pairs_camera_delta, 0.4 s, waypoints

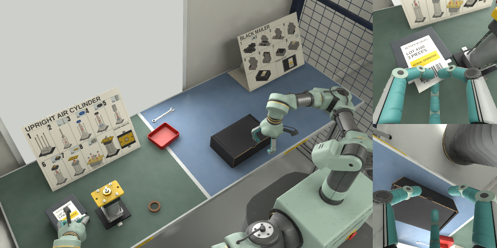R 339 83 1518, -2 66 75, -81 43 -40, 60, tips 0 -38 140, 33 19 139, -33 19 140. L -406 369 1329, -18 -7 98, 77 -63 10, 12, tips 0 15 133, 10 -4 133, -14 -8 133. Base. Camera 1318, 2 -67 -75

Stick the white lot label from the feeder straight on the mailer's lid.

R: position x=-1 y=+0 z=+0 grip=+1 thumb thumb_x=+0 thumb_y=+0 thumb_z=+0 index index_x=+0 index_y=+0 index_z=+0 middle middle_x=+0 middle_y=+0 middle_z=+0 | L: position x=-1 y=+3 z=+2 rotation rx=-0.3 ry=+0.0 rz=-0.1 grip=-9 thumb thumb_x=+0 thumb_y=-3 thumb_z=-3 index index_x=-7 index_y=+2 index_z=-4 middle middle_x=+5 middle_y=+3 middle_z=-4 | base forward=+0 left=+0 turn_left=+0.0
